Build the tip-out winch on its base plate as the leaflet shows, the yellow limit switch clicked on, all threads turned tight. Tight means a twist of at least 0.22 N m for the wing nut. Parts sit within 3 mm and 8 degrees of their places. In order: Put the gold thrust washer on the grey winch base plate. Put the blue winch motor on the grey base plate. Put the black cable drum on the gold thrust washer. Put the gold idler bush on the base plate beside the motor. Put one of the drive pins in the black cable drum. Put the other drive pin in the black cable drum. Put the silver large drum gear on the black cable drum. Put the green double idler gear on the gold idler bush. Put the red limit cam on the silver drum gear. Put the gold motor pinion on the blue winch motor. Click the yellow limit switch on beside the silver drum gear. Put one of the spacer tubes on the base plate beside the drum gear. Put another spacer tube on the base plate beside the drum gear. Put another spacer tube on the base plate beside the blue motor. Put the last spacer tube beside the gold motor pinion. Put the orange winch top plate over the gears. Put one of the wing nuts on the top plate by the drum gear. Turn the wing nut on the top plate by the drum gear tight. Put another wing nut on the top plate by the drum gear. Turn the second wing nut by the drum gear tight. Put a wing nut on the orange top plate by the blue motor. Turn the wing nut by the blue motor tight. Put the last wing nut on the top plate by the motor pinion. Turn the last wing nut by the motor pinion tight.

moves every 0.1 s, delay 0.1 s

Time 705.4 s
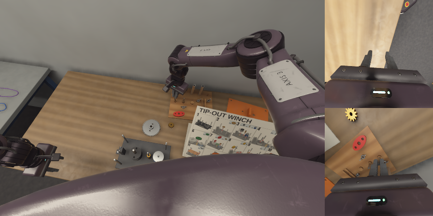C561 R518672361499600501420499560007e562561315 L388668270500600500490500400039e370553213 E490560

R469476447499491500500
R468479445500491500500e494488502
R469483445500491500500e486489503
R468484445499491500500
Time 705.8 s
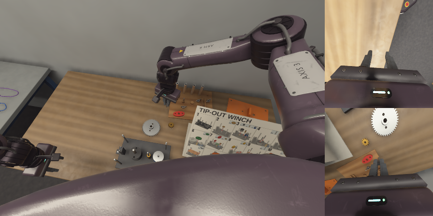C561 R505661339500600501413500549007e565553316 L388668271500600500491500400039e370553214 E490560

R467486444499490500500
R467488443500490500500
R467490443500490500500
R467492443499490500500
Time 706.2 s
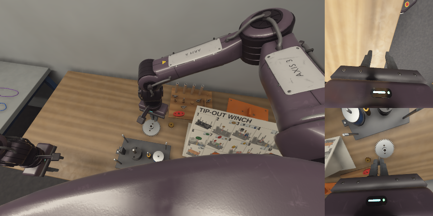C561 R492656318500600500407500537007e555551317 L388668271500600500491500400039e370553214 E490560

R467495443499491500500
R468499444500491500500e455507491
R472505450500491500500e456509488
R477512460500493501500e463512487
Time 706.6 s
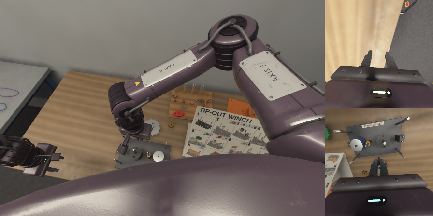C561 R475654291500600500402500522007e537554315 L388668271500600500491500400039e370553214 E490560

R487523476500496501500e477516490
R496530490e488518493
R500527497e494516495
R502520499e495510496
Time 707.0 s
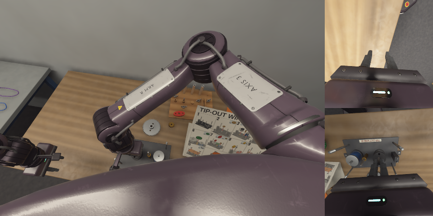C560 R468663280500600500401500514007e527561311 L389668271500600500491500400039e371553215 E490560

R502512499e498506498
R501506499
hold
R501500499
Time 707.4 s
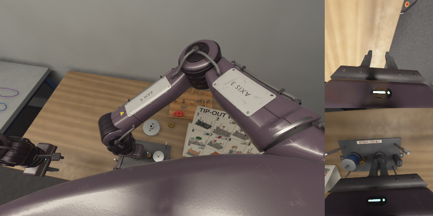C561 R468669279500600500401500515007e525564309 L388668271500600500490500400039e370553214 E490560

hold
hold
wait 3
R501500499
R501501500
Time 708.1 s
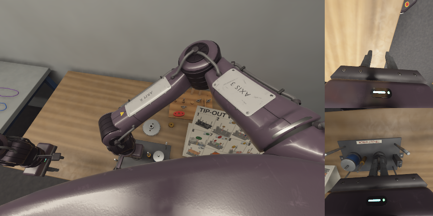C561 R468669279500600500401500515007e525564309 L388668271500600500490500400039e370553214 E490560

R500501500
R501501500
R501502499
R501503499
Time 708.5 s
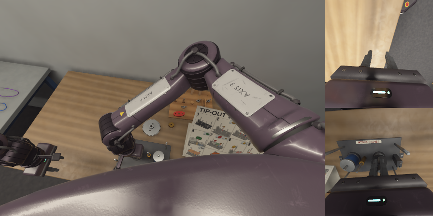C561 R468670280500600500401500515007e525565309 L388668271500600500491500400039e370553214 E490560

R501503499
R502503500
R502503500
R501504500500500500500e499507498
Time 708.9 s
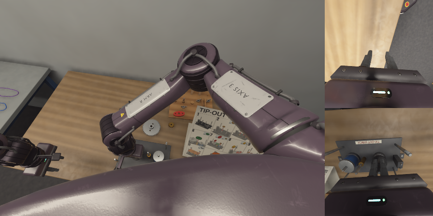C561 R468672280500600500401500515007e525565309 L388668271500600500490500400039e370553214 E490560

R501503499e502508499
hold
hold
hold
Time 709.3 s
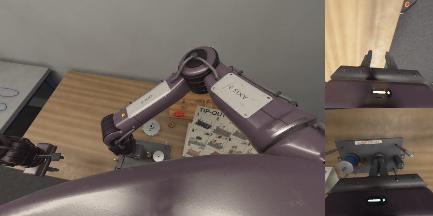C561 R468673280500600500401500515007e526568309 L388668271500600500490500400039e370553214 E490560

R501499499500500500510
R501499499500500500508
hold
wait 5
R501487499
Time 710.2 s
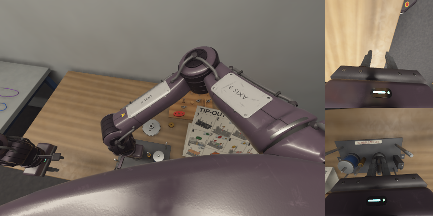C561 R468673280500600500401500515015e526568309 L388668271500600500490500400039e370553214 E490560

R501474500
R503468502
R507469505
R517477519
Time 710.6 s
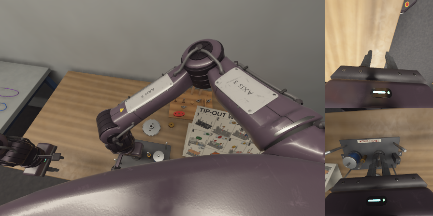C561 R468664280500600500401500515015e527563310 L388668271500600500490500400039e370553214 E490560

R527486534500501500503
R536492544
R540496548500501500504
R540499549
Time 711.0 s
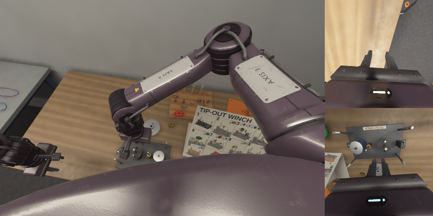C561 R479657294500600500401500515015e542556316 L389668271500600500491500400039e370554214 E490560

R540500549500501500506e538487503
R540501549e535489501
R539502549
R540504549500501500500
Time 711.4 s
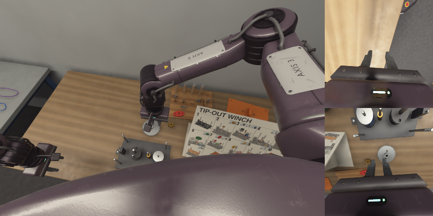C561 R496657315500600500401500517021e560551317 L388668271500600500490500400039e370553214 E490560

R541505550
R540506550
R539507549501501500500
R539508548
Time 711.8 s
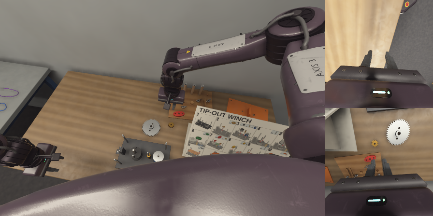C561 R513659338500600499402500517021e572550315 L388668271500600500490500400039e370553214 E490560

R539510546500501500500e500504500
R534511541500501500500e493506503
R527512534e492514502
R517513520e494518501
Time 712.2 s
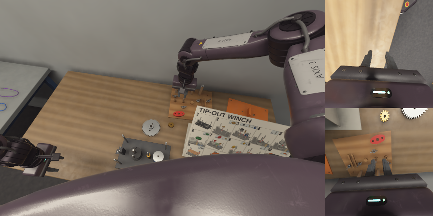C561 R529664358500600499402500519021e573552314 L388668271500600500490500400039e370553214 E490560

R509513508501501500500e495515500
R504510502
R501505500
hold
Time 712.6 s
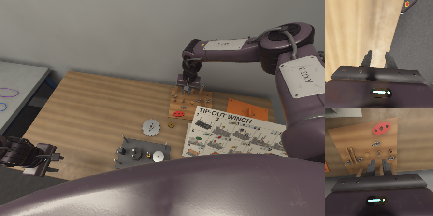C561 R534669364500600500402500520021e572558314 L388668270500600500491500400039e370553213 E490560

R501500499
hold
hold
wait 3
R501509499
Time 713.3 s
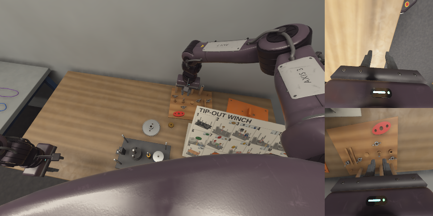C561 R534670364500600500402500520021e572558314 L388668271500600500490500400039e370553213 E490560

R500519499
R500526499
R501527500
R501522499
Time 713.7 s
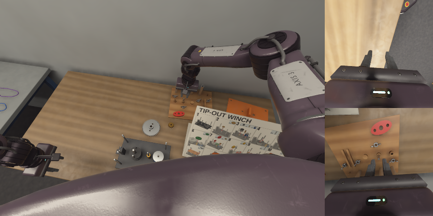C561 R533677364500600500402500520021e568563314 L388668271500600500491500400039e370553214 E490560

R502515498
R502507498
hold
hold
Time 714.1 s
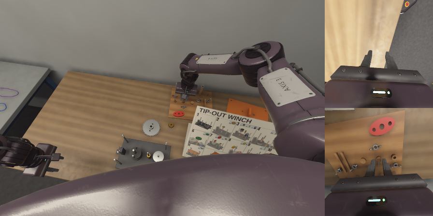C561 R534685364500600500402500520021e565568314 L388668270500600500490500400039e370553213 E490560

R501499499500500500479
hold
hold
hold
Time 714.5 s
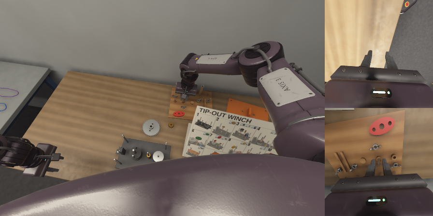C561 R534685364500600500402500520021e565568314 L388668271500600500491500400039e370553214 E490560

hold
hold
hold
hold
R501487499
